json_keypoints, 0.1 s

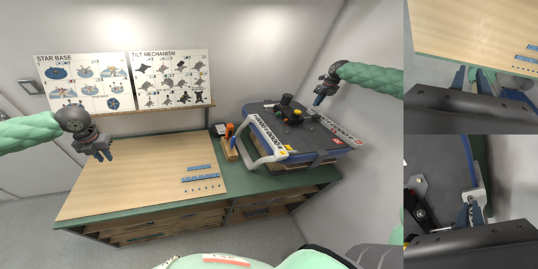R 823 -812 1086, 0 0 -100, 6 -100 0, 10. L 535 369 1060, 0 0 -100, 6 -100 0, 26. Base. Head -6 43. Camera 144 -10 1533, 72 -7 -69, -10 -100 0
{"right": {"points": [823.2, -812.6, 1205.8, 822.4, -797.7, 1085.8, 824.3, -827.2, 1085.8]}, "left": {"points": [535.3, 368.3, 1180.1, 536.5, 345.8, 1060.1, 533.7, 391.5, 1060.2]}, "base": [0.0, 0.0, 0.000], "head": [-0.100, 0.749]}

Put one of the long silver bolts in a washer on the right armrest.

{"right": {"points": [823.0, -812.6, 1203.1, 822.5, -802.5, 1083.1, 823.8, -822.4, 1083.1]}, "left": {"points": [535.5, 368.3, 1180.1, 536.7, 345.7, 1060.0, 533.8, 391.5, 1060.1]}}
